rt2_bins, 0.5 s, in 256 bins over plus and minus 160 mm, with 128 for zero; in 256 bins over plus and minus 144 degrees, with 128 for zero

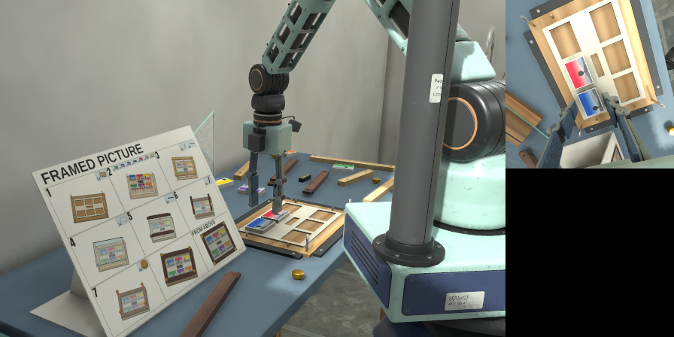R 495 227 75, 1 0 -100, -69 -72 0, 54. Base. Camera -696 421 516, 95 -13 -29, -13 -99 2

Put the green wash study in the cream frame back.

0 158 88 138 128 129 87 139 128 128 128
